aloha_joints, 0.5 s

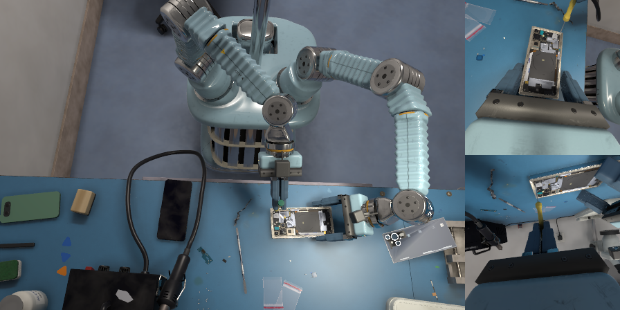R joints -54 21 -12 95 -65 44 71, 576 40 101, 84 5 -55, -6 100 -1, 8. L joints 13 32 18 65 19 81 92, 601 156 23, 4 -74 -67, -100 -6 0, 77. Torso joints 245. Camera 754 -77 930, -34 0 -94, -3 100 1
[0.225, 0.566, 0.307, 1.128, 0.327, 1.412, 1.609, 0.82, -0.941, 0.369, -0.215, 1.658, -1.130, 0.762, 1.234, 0.08, 0.245]

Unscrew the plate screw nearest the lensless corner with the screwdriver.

[0.226, 0.566, 0.308, 1.128, 0.328, 1.413, 1.608, 0.72, -1.055, 0.641, -0.289, 1.348, -1.102, 1.247, 1.526, 0.00, 0.245]
